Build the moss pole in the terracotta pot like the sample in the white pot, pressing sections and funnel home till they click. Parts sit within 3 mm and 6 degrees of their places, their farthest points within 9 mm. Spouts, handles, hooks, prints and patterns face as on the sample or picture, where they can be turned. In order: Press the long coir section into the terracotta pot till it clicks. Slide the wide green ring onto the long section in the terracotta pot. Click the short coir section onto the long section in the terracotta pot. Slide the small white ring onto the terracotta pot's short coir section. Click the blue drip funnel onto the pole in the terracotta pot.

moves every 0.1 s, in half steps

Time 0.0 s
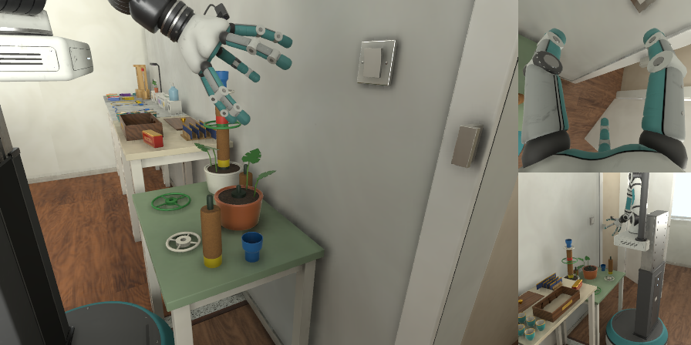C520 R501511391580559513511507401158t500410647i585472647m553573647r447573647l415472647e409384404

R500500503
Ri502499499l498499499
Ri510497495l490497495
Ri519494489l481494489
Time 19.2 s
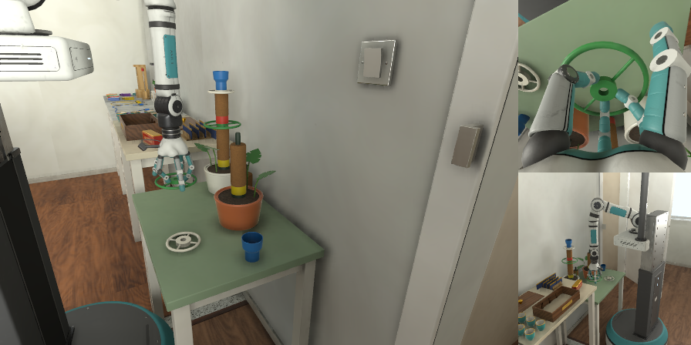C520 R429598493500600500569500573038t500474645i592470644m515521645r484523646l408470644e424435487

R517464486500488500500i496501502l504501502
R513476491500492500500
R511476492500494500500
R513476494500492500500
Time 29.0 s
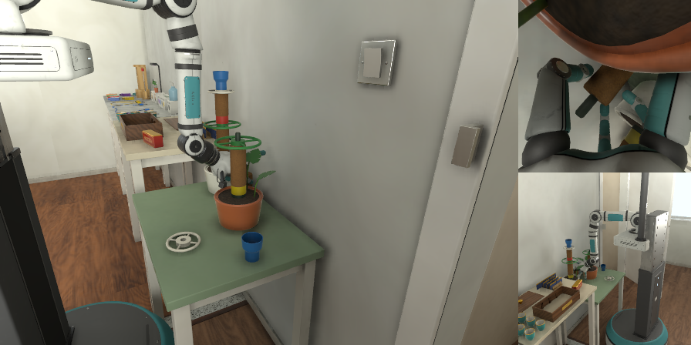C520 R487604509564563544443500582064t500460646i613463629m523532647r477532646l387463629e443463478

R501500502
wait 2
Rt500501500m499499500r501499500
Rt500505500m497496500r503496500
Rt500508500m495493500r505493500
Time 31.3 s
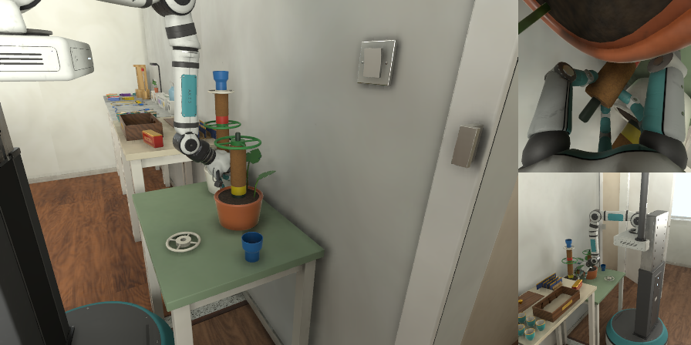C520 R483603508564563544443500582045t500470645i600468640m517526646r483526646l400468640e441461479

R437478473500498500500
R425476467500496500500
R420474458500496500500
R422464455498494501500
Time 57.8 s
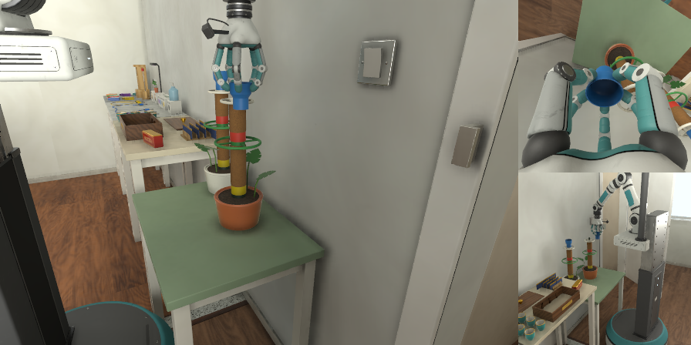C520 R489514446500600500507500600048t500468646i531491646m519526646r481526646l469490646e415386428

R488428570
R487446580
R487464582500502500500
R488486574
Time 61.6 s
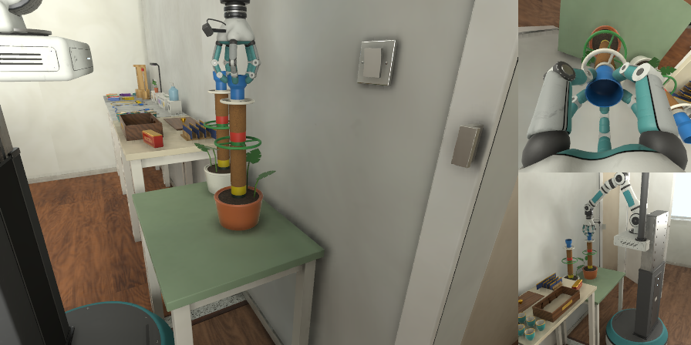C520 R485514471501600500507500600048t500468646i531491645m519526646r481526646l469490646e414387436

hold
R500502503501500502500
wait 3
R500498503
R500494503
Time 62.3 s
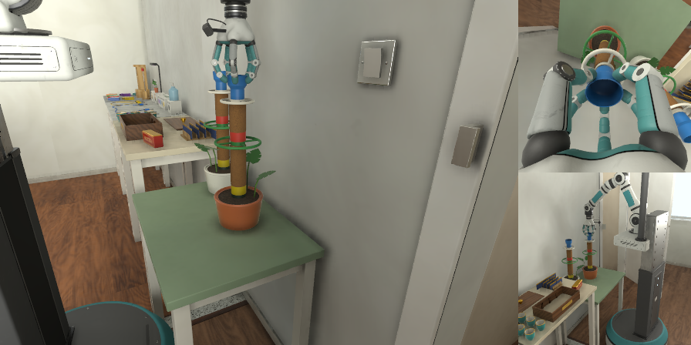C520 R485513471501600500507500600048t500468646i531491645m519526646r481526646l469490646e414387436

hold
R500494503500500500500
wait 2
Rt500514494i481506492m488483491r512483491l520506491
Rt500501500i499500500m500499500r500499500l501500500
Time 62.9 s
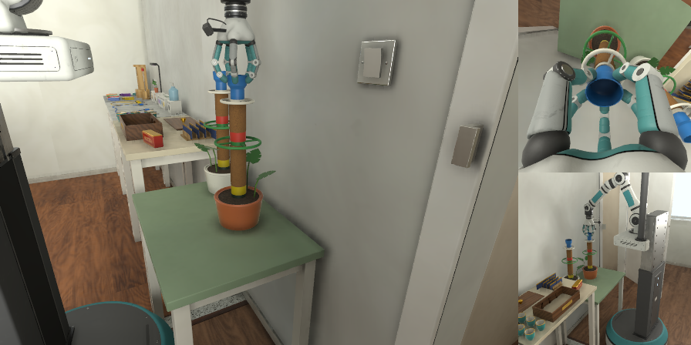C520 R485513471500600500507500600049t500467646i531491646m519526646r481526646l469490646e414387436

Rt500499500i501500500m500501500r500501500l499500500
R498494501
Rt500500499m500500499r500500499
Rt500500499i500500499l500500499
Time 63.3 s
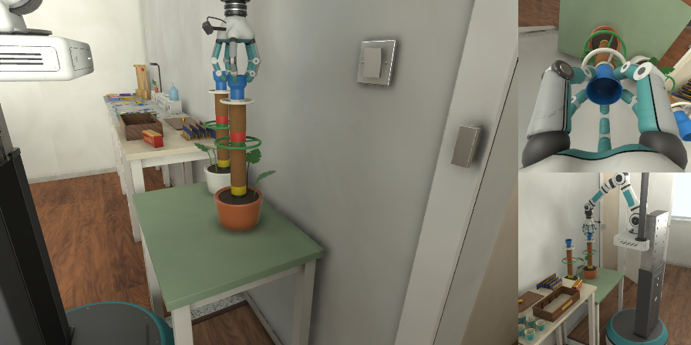C520 R485513471500600501507499600054t500465646i533490646m520528647r480528647l467489647e413386436

R500496503t500496499i503499499m502503499r497503499l496499499
R500492503t500491500i508497500m506508500r494508500l491497500
R498486501t500488500i512495500m508511500r492511500l488496500
R497480500502500499500t500488501i512495501m507511501r493510501l488496501
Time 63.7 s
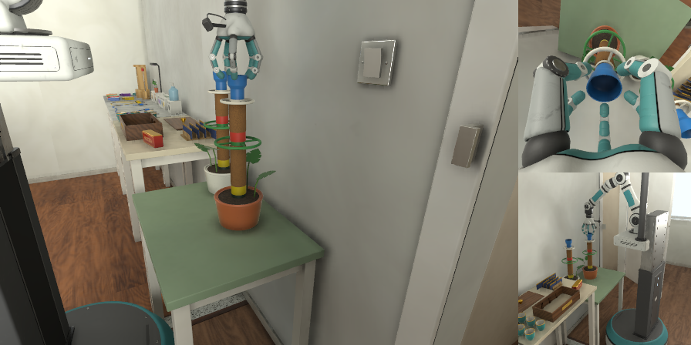C520 R485510471501600501507499600075t500454646i542487646m527536646r473536646l457486647e412386436

R494476495508500494500t500489501i512496501m507509500r494509500l489496500
R489472488513500491500t500489500i511496500m506509500r494509500l490497500
R485472479521500488500t500489500i511496500m507509500r493509500l490497500
R481476472526500484500t500491500i509497500m506508500r494509500l491497500
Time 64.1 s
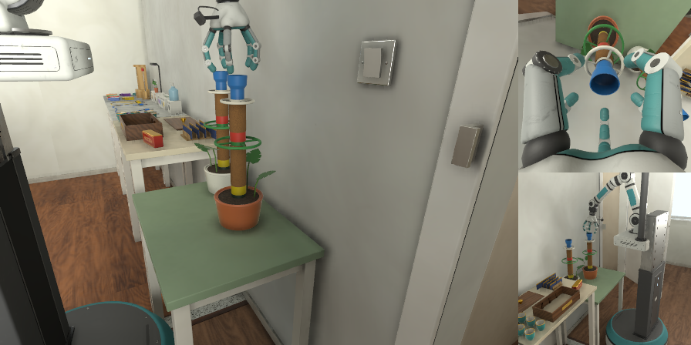C520 R483504467508599514507486599101t500440647i556482647m534547647r466547647l445482647e404382430

R476480466529500482500
R471482462529500482500r498503500
R470484457528500481500
R470486457528500481500
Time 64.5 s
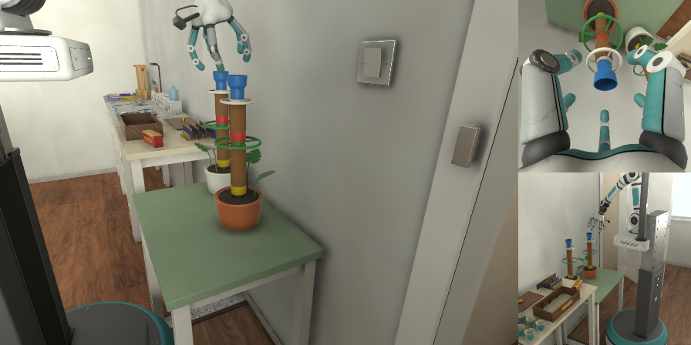C520 R477500459523591535503463593110t500437647i559481647m537551647r463551647l441481647e389378421

R473490461525500483500
R478492469519500485500l499500500
R486494480512500489500
R493496490508500494500
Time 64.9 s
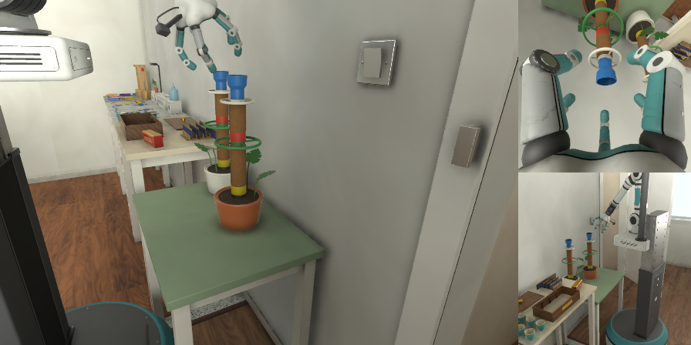C520 R473498453531583546499452588110t500437647i559481647m537551647r463551647l440481647e379377419

hold
hold
R501500504
hold
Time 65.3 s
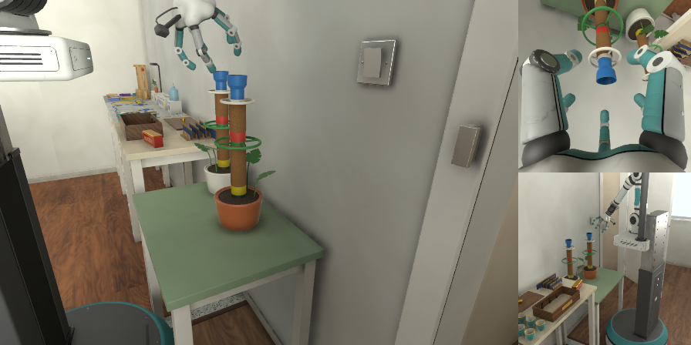C520 R473498452532582547499450587110t500437647i559481647m537551647r463551647l440481647e379377418

hold
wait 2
R502502503
hold
hold
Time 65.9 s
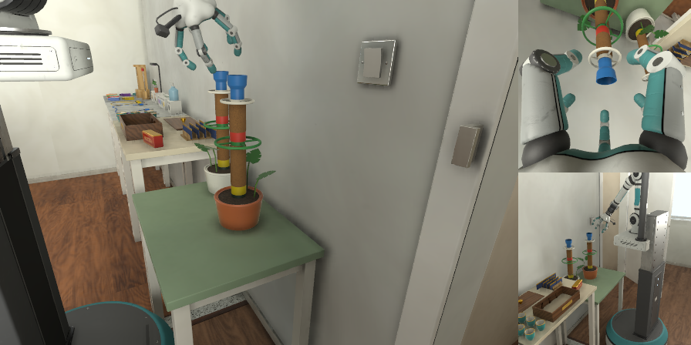C520 R473498452532582547499450587110t500437647i559481647m537551647r463551647l440481647e379377418

hold
hold
hold
hold
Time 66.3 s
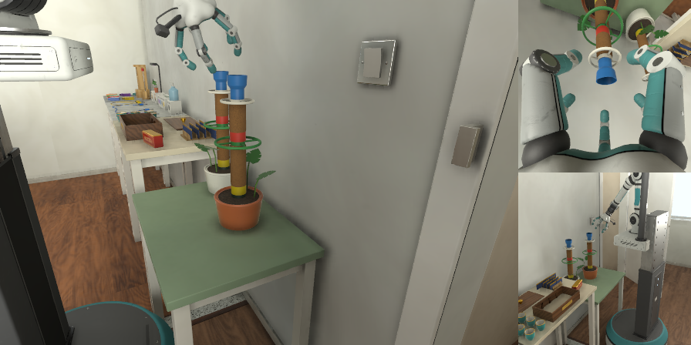C520 R473498452532582547499450587110t500437647i559481647m537551647r463551647l440481647e379377418

hold
hold
hold
hold
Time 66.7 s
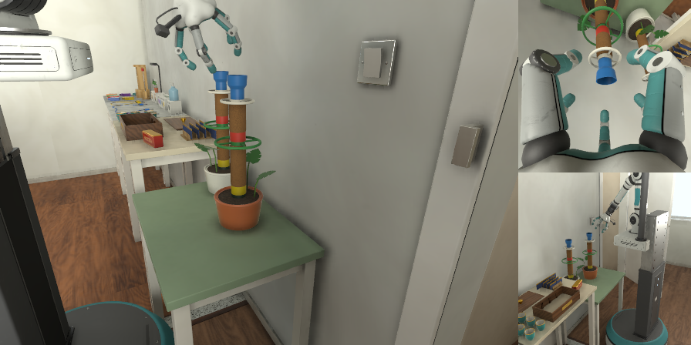C520 R473498452532582547499450587110t500437647i559481647m537551647r463551647l440481647e379377418

done
